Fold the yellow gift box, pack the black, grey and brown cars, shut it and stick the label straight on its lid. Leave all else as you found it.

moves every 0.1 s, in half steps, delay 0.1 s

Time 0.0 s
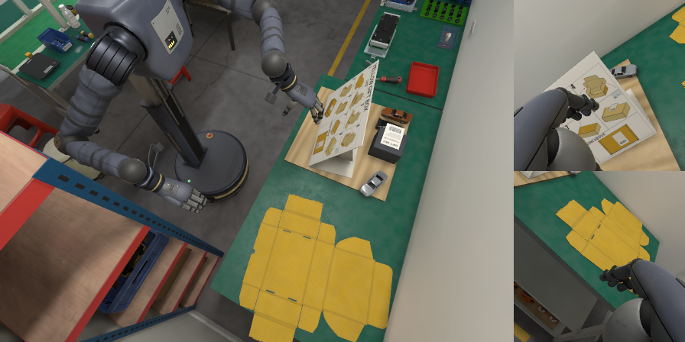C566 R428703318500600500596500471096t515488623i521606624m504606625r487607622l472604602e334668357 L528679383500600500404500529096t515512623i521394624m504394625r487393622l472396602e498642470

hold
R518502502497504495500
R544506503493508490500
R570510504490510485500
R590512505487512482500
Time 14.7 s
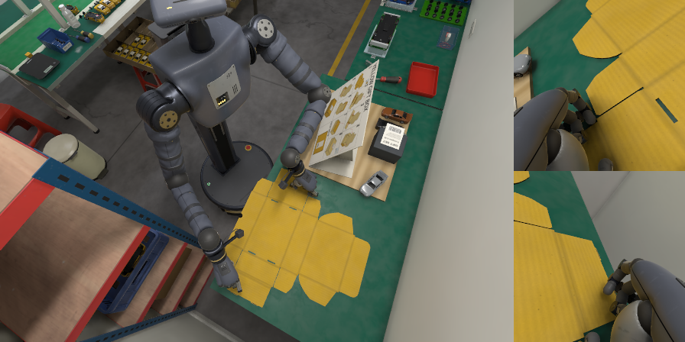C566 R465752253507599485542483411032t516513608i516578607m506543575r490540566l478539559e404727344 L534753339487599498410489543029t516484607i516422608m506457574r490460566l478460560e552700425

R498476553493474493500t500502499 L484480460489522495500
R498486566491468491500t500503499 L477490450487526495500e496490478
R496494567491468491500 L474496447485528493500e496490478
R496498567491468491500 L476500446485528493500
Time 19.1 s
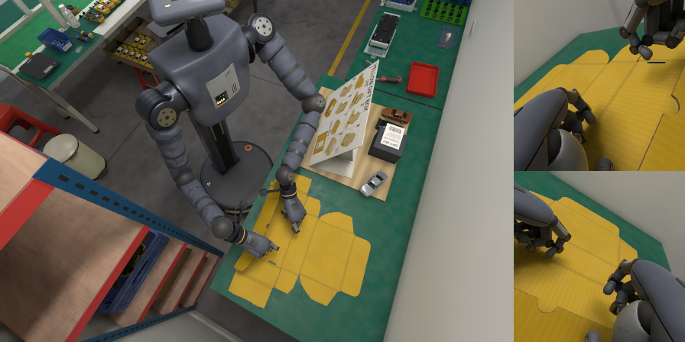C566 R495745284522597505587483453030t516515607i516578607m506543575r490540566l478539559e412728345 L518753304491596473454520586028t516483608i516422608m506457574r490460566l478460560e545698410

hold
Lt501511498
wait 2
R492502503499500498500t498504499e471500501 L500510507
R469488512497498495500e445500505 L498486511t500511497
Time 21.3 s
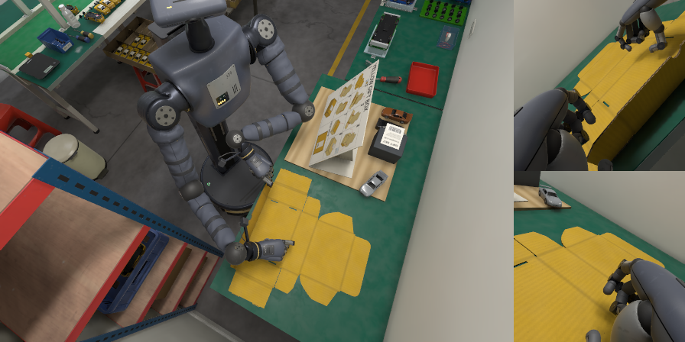C566 R509749286528592529596474490030t516516607i516578607m506543575r490540566l478539559e423722331 L493739345522595479430530565030t516484607i516422608m506457574r490460566l478460560e535708411

R500526500 L508524497e506500505
Rt498500500 L504508499
R501522502500500500500t498499500
hold
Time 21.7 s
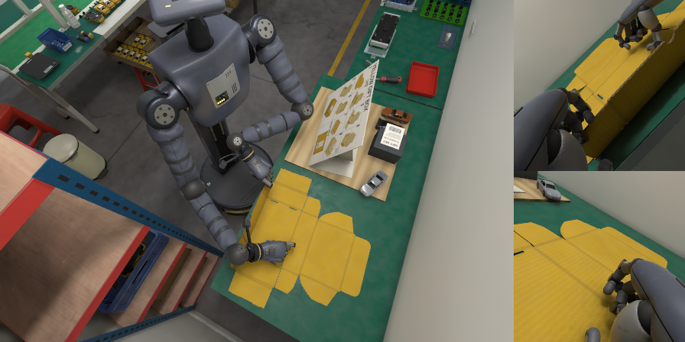C566 R510753285528592527596474490028t518518606i516578607m506543575r490540566l478539559e424721331 L493744346522595479431530565030t516484607i516422608m506457574r490460566l478460560e535709413

Rt497498501 L509506496
Rt496498501 L531500492499500498500
Rt496497501 L558494488497500495500
Rt495497501 L571492479498502497500
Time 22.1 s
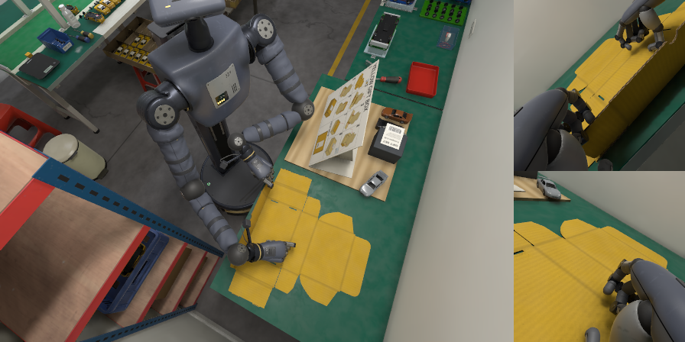C566 R510753285527592527596474490028t518517606i516578607m506543575r490540566l478539559e424722331 L496744345523595479431531565030t516484607i516422608m506457574r490460566l478460560e537708414

R501522504 L571492469498504497500e544470513
Rt494498500 L562498456500506500500e536468506
L552504443502508503500e526472499
L536506433503510505500e514476485
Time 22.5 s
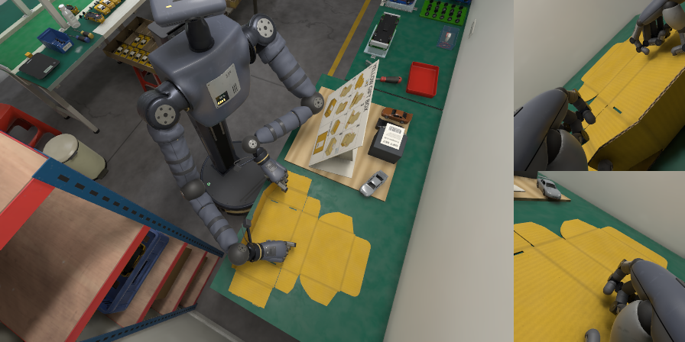C566 R510753285527592527596475490029t517516607i516578607m506543575r490540566l478539559e424722331 L509742340525594476433534566030t516484607i516422608m506457574r490460566l478460560e546702417

L519506427506512505500t500499500
Rt495497500 L498504425507516507500
L479506429509518509500t501499500
L464506440511518509500e477486457
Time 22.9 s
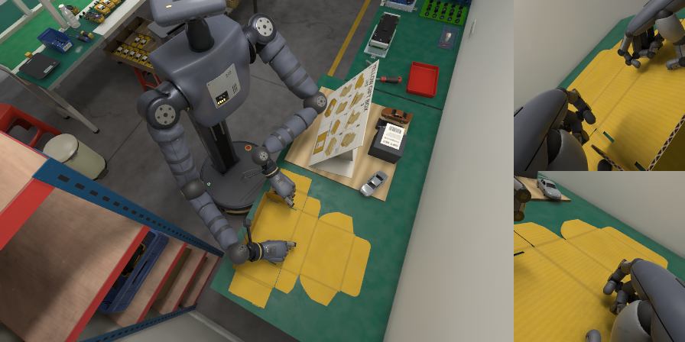C566 R510753285527592527596475490029t516516607i516578607m506543575r490540566l478539559e424722332 L514743324518596479439528574029t515484607i516422608m506457574r490460566l478460560e546698411

L457508450511518509500e476486460
L455512461511518509500e477492467
L456516473510518507500e479496474
L462516481509514506500
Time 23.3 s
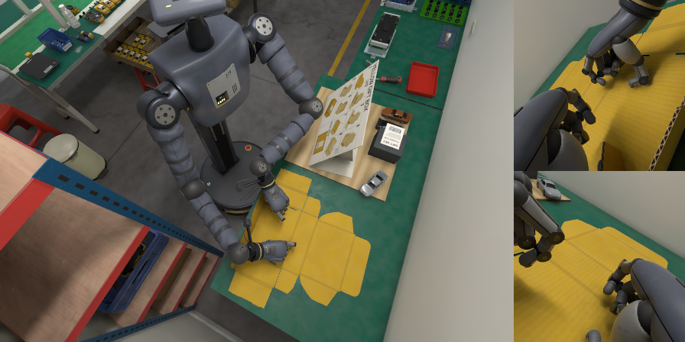C566 R510753285527592527596475490030t516516607i516578607m506543575r490540566l478539559e424722332 L505745315510598484447519583029t516483607i516422608m506457574r490460566l478460560e541695403

L473512490506506505500
L495496503500492507500
L519482516494476509500t501501500
L530476525491466509500
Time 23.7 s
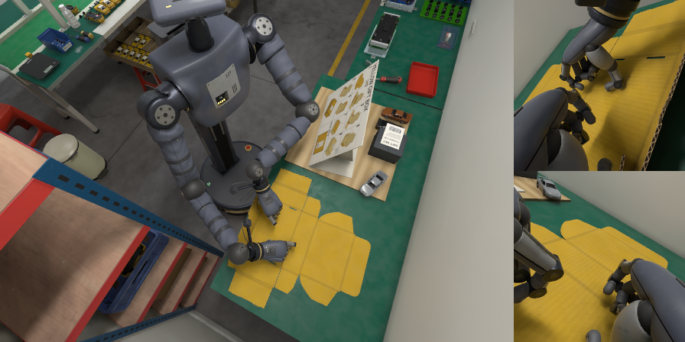C566 R510753285527592527596475490029t516516607i516578607m506543575r490540566l478539559e424722332 L498746313504599489451512587029t516483607i516422608m506457574r490460566l478460560e538696400

L533476528495464506500t501501499
L535480529501464504500e507502510
L535484532504464502500e505500507
L539488534507464503500t500501500e502504506
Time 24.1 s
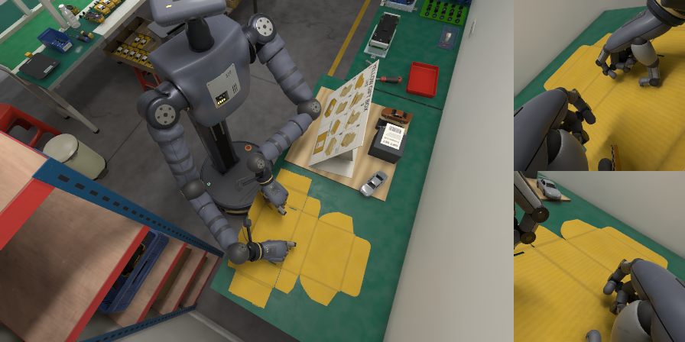C566 R510753285527592527596475490029t516516607i516578607m506543575r490540566l478539559e424722332 L505740319502599486430512570029t517484607i516422608m506457574r490460566l478460560e540698404

L539494534510464503500t499501500e502506506
Rt496497500 L542500531511464505500
L544506530509464506500t499500500
L545510529509464506500
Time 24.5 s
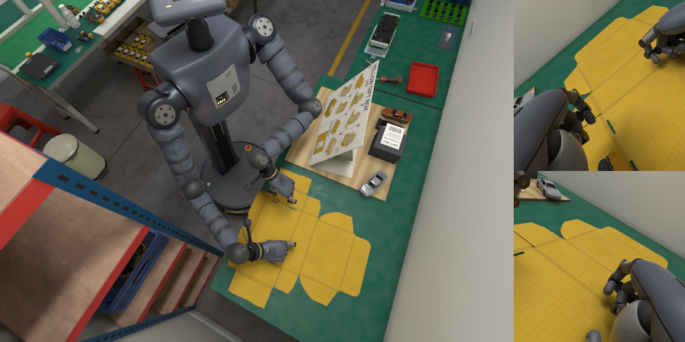C566 R510753285527592527596475490029t516516607i516578607m506543575r490540566l478539559e424722332 L512738327503600491415507552030t516484607i516422608m506457574r490460566l478460560e541699406

L545514529509464506500
L547516525509466509500
L551520520507466510500
L557528508505466511500e505502511
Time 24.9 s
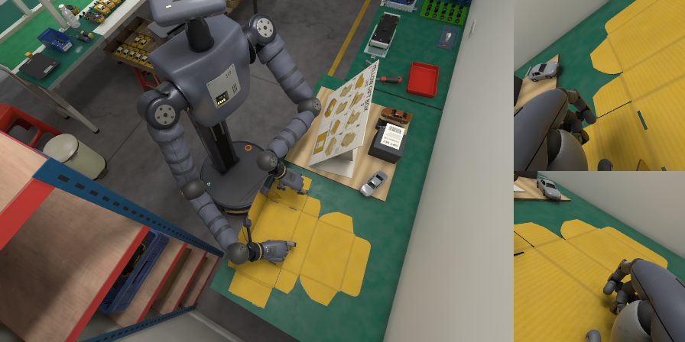C566 R510753285527592527596475490029t516516607i516578607m506543575r490540566l478539559e424722332 L521740334500600497404500527030t516484607i516422608m506457574r490460566l478460560e541702410

L562534497504466512500
L563538489502470513500
L556538485502474513500
L533524488500484507500
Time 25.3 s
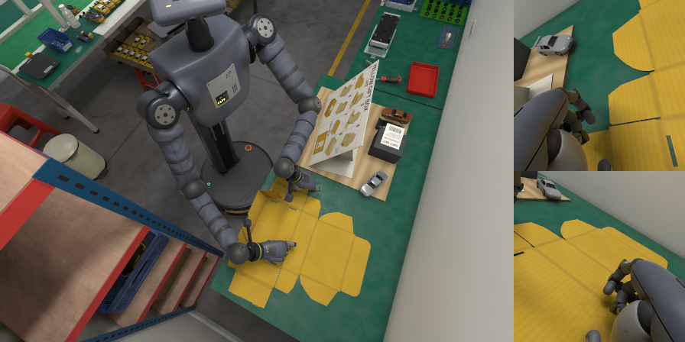C566 R510753285527592527596475490030t516516607i516578607m506543575r490540566l478539559e424722332 L535747336489599499401489499030t516484607i516422608m506457574r490460566l478460560e542703412

hold
L502502496
hold
hold
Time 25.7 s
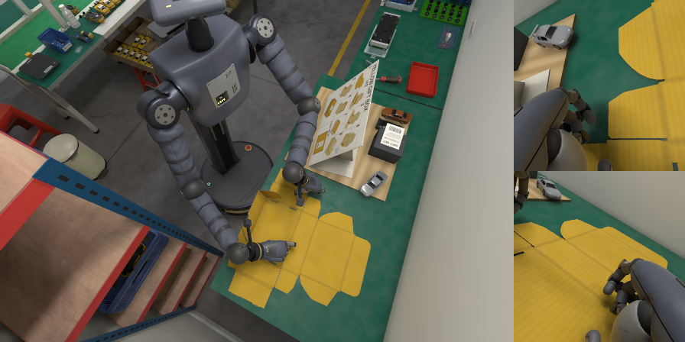C566 R510753285527592527596475490029t516516607i516578607m506543575r490540566l478539559e424722332 L539750335486599498401486491030t516484607i516422608m506457574r490460566l478460560e541703411

Rt496497499
L503504493
L504504492
hold
hold
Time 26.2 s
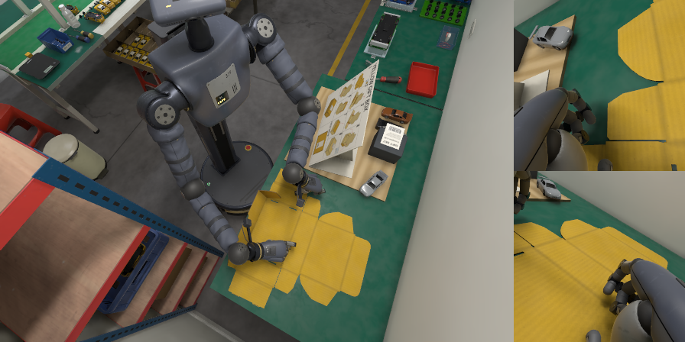C566 R510753285527592527596475490030t516516607i516578607m506543575r490540566l478539559e424722332 L540750334487599498401486492030t516484607i516422608m506457574r490460566l478460560e541703411

L502516496
L502530496
L502528496
L501518494
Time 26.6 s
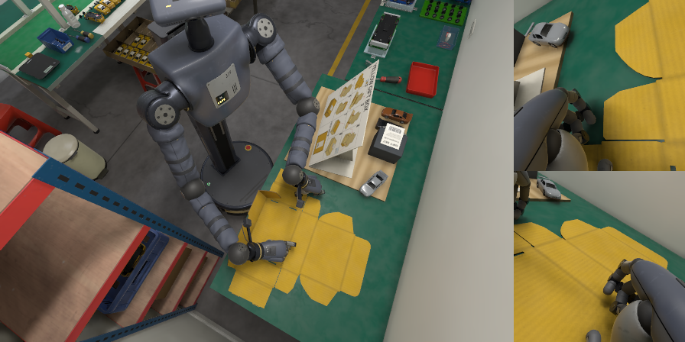C566 R510753285527592527596475490030t516516607i516578607m506543575r490540566l478539559e424722332 L540754334487599498401486492030t516484607i516422608m506457574r490460566l478460560e540703411

L499510491
L497506485
L497504482
L498502484i500499500
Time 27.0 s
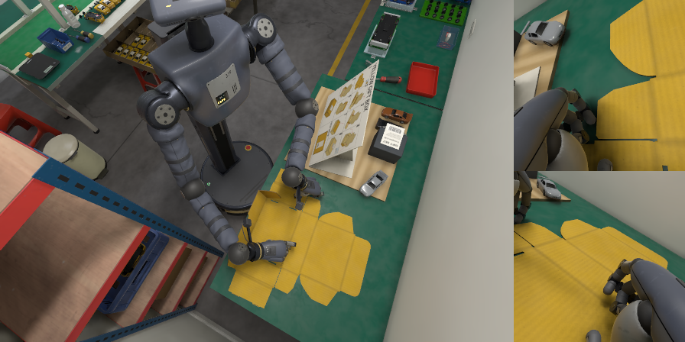C566 R510753285527592527596475490030t516516607i516578607m506543575r490540566l478539559e424722332 L539755333487599498401487492029t516484607i516423608m506457574r490460566l478460560e539704410

L498496487
L499488488
L499480488
L498474487i500503499
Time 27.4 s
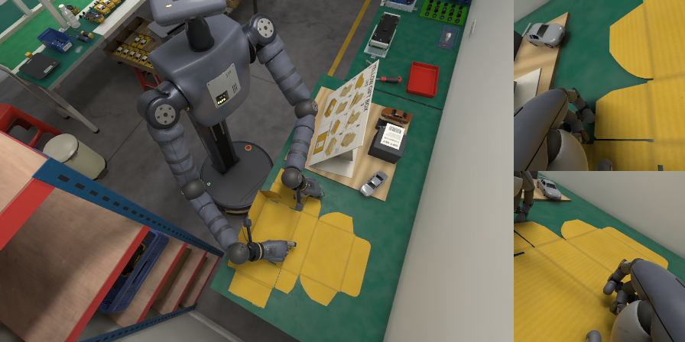C566 R511753285527592527596475490030t515516607i516578607m506543575r490540566l478539559e424722332 L539753332487599499401487491031t516484607i515419608m506457574r490460566l478460560e538703408

L497468482i501504499e507482485
L494466477
Rt497498499 L492466471i501505499
L488468467i501505499
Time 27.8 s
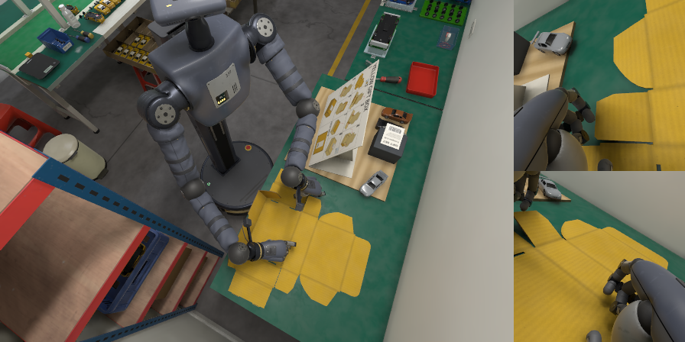C566 R510753285527592527596475490030t515516607i516578607m506543575r490540566l478539559e424722332 L538746330487599498401487491031t516484607i516420608m506457574r490460566l478460560e539700406

L486474463
L485482462501504502500e495472469
L484494464501514502500i500504500e504468475
Rt498498500 L484506467501524502500e510472486
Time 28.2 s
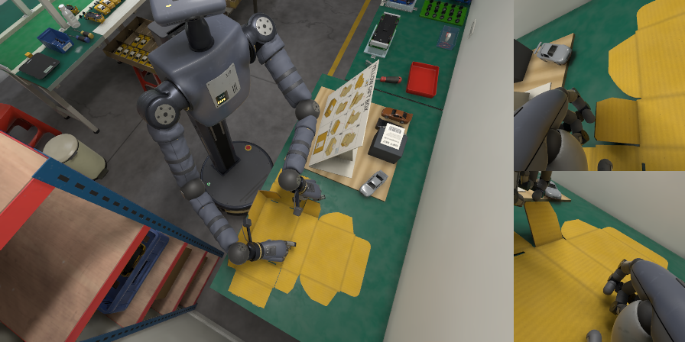C566 R510753285527592527596475490029t515516607i516578607m506543575r490540566l478539559e424722332 L535739323488599498401487492030t516484607i516422606m506457574r490460566l478460560e538695400

Rt498497500 L482514468502530503500i500504502e511474487
L480520465502534503500e509476489
L480524468503532505500i499502505e506478491
L483526476505526507500i499500506e506478491
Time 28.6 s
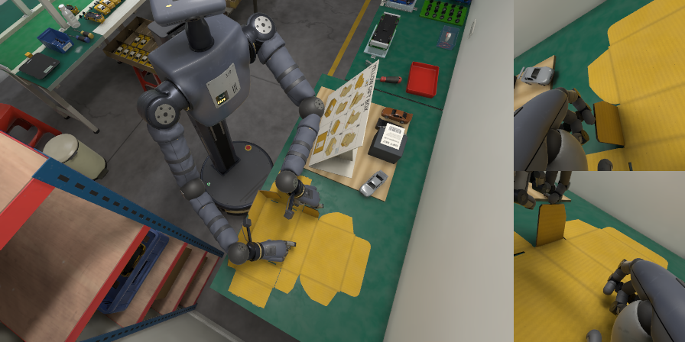C566 R510753285527592527596474490029t516516607i516578607m506543575r490540566l478539559e424722331 L533737317489599500402489514028t516484607i517426603m506457574r490460566l478460560e540688396

L489520478501520504500i499498504e507478493
L494504477500520503500e507472490
L495508479501520502500i500498501e505474489
L495512479500520500500i500498500e501484492
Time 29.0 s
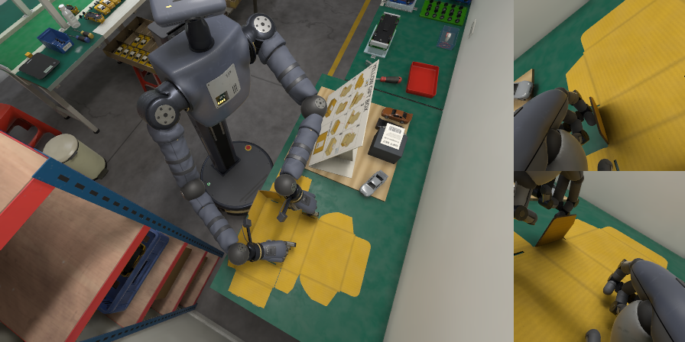C566 R510753285527592527596475490029t517516607i516578607m506543575r490540566l478539559e424722331 L530741313487599504405486528029t516484607i516424609m506457574r490460566l478460560e541683394

L494514477500520500500i500498499
Rt496497500 L495516479500520500500i500498499
L496518481500520500500i500499499
L497520482501520502500i500499499
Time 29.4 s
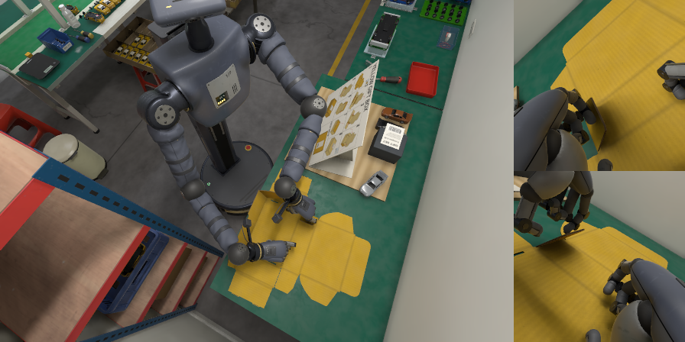C566 R510753285527592527596475490029t516516607i516578607m506543575r490540566l478539559e424722331 L528743309488599506411487544030t516484607i516422609m506457574r490460566l478460560e541681392

Rt496497500 L498522484501520502500
L497524485500520500500
L498530487500524500500
L500530490500524500500
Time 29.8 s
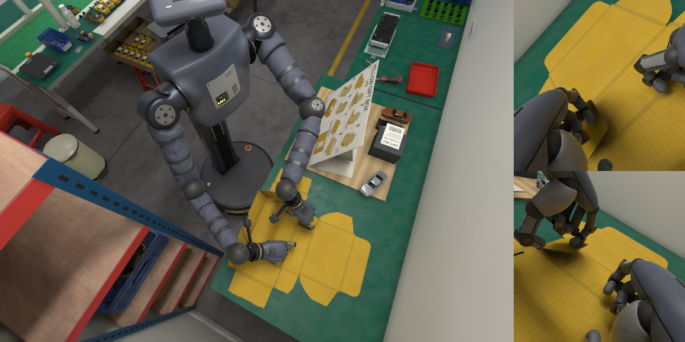C566 R510753285527592527596475490030t516516607i516578607m506543575r490540566l478539559e424722331 L527747307489599508418486555030t516484607i516422608m506457574r490460566l478460560e539682392

L506502501498504501500
L508468514498484501500i500501499
L513450528500472500500e528478512
L516452543503466500500
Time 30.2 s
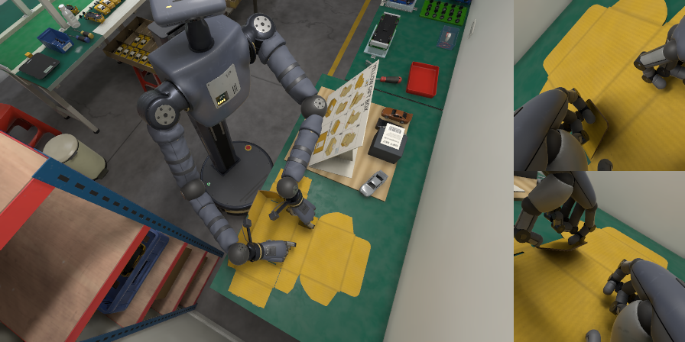C566 R510753285527592527596475490030t516516607i516578607m506543575r490540566l478539559e424722331 L528745309489599507419487557030t516484607i516422607m506457574r490460566l478460560e541682394

L514466554501464502500
L511482561501464502500i500500501
Rt496497499 L507496569503464500500
L501506573503464500500
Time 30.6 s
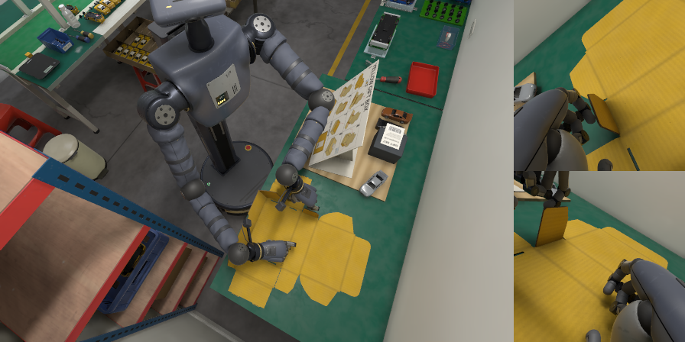C566 R510753285527592527596475490029t516516607i516578607m506543575r490540566l478539559e424722331 L530738320487599504408486536030t516484607i516422607m506457574r490460566l478460560e548681399

L492516575503464500500e514524534
L486522577503464500500e510526535
Rt496497499 L481524577503464500500e510520532
L481526577501462502500e515502524
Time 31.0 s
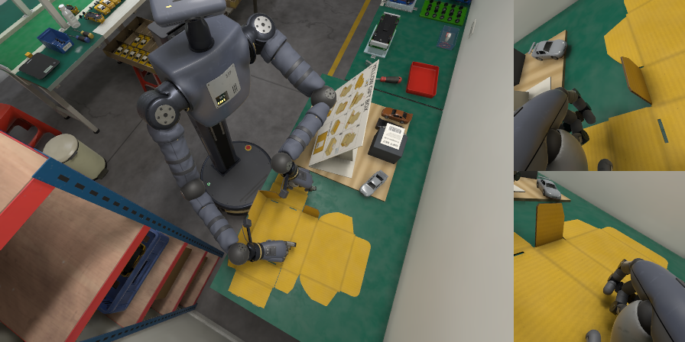C566 R510753285527592527596475490030t516516607i516578607m506543575r490540566l478539559e424722331 L529740336486599501401486510030t516484607i516422608m506457574r490460566l478460560e552686407

L485530572501462502500e518492519
L489532567503464500500e514494517
L494534561503466500500e508508521
L497534551503470500500e503520525
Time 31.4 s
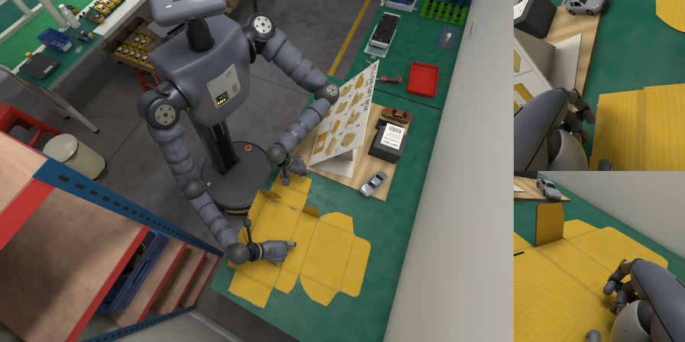C566 R510753285527592527596475490030t516516607i516578607m506543575r490540566l478539559e424722331 L525746355487599496403486479030t516484607i516422608m506457574r490460566l478460560e555686412

L498522528503482500500
L502508506
hold
hold
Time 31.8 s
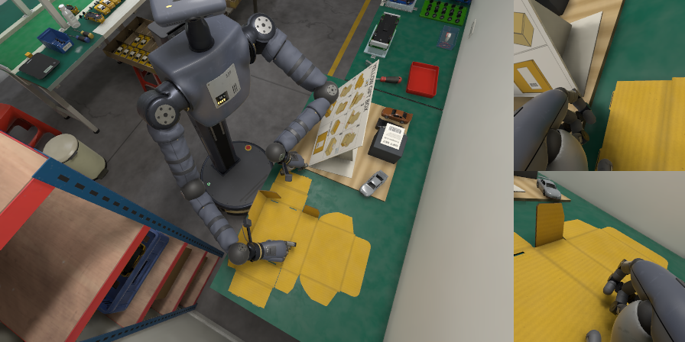C566 R510753285527592527596475490030t516516607i516578607m506543575r490540566l478539559e424722331 L525750360487599495406486468030t516484607i516422608m506457574r490460566l478460560e556689416

L502516496
L502528496
L502526496
L502518496
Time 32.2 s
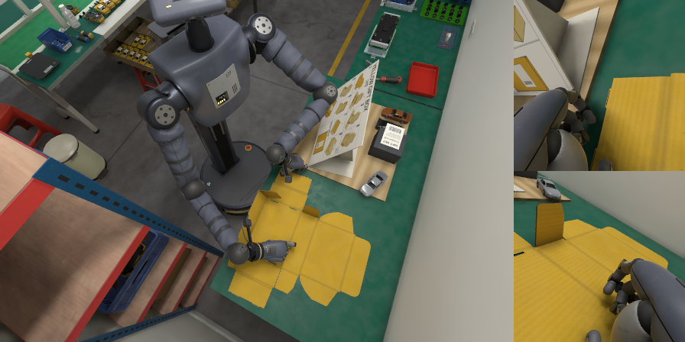C566 R510753285527592527596475490030t516516607i516578607m506543575r490540566l478539559e424722332 L525753360487599496406486468030t516484607i516422608m506457574r490460566l478460560e555690416

L499510491
L497504485
L494504482
L494502482
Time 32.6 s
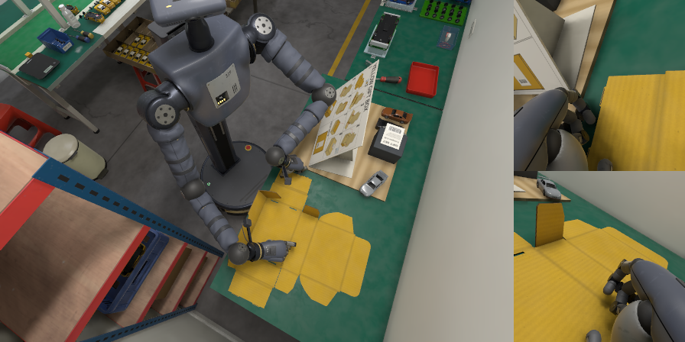C566 R510753285527592527596475490030t516516607i516578607m506543575r490540566l478539559e424722332 L524755359487599496406486468030t516484607i516422607m506457574r490460566l478460560e554691415

L498496487
L500490490
L500482490
L499474488i501504499
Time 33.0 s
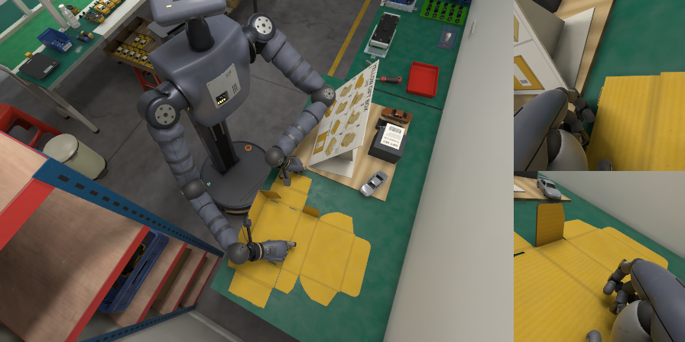C566 R510753285527592527596475490030t515516607i516578607m506543575r490540566l478539559e424722331 L523754358487599496406486468031t516484607i515419608m506457574r490460566l478460560e553691414

Rt497498500 L497470482498502501500i501505499
L496468478498502504500
L493466470i501507498e502478482
L490466465498502504500e502466472
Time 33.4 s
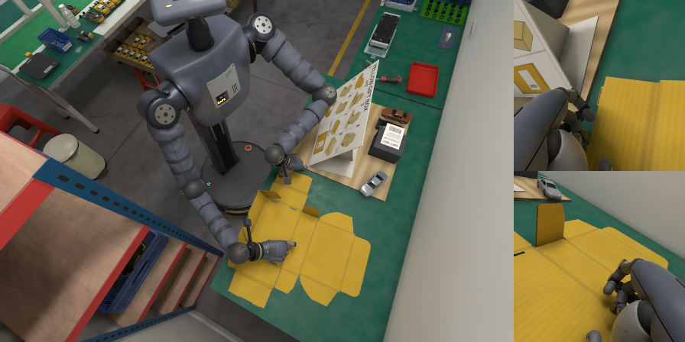C566 R510753285527592527596475490030t515516607i516578607m506543575r490540566l478539559e424722331 L523747357486599495407485468031t516484607i515419608m506457574r490460566l478460560e554689412

L489472461498502504500i501508498e501464470
L488482459499502506500i501508499e495474472
Rt498497500 L485494459497502507500i501508500
L485504459
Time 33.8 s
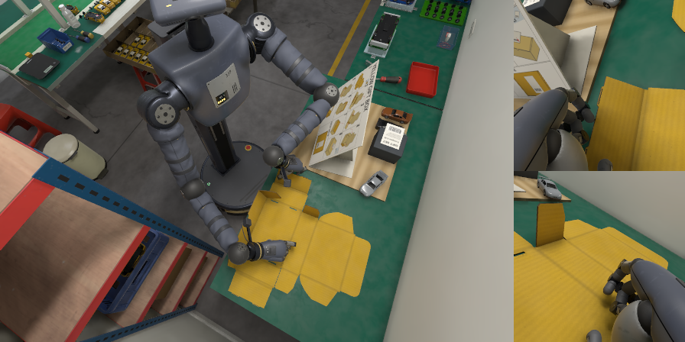C566 R510753285527592527596474490029t515516607i516578607m506543575r490540566l478539559e424722331 L521739350484599494407483467030t516484607i516422605m506457574r490460566l478460560e554682407

L484514460499504506500
L482518461500504507500i500503504
Rt498497500 L480516465500502507500
L484512477i499498506
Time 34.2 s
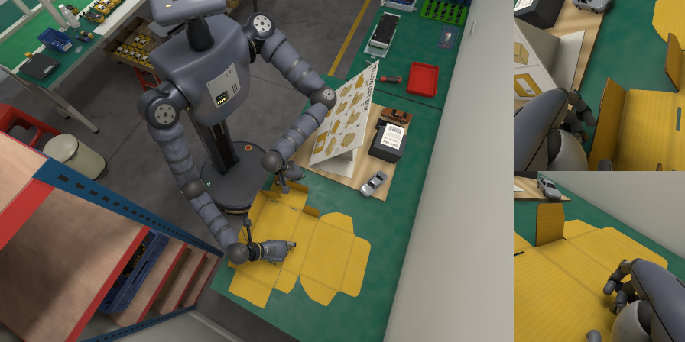C566 R510753285527592527596474490029t516516607i516578607m506543575r490540566l478539559e424722331 L518739343482598493407481468026t516484607i517429604m506457574r490460566l478460560e550681402

L502496506498508501500i499497503
L516490536496516498500i499497502
L517494544492524496500i499497501
L512498538491530494500i500498500e538482539
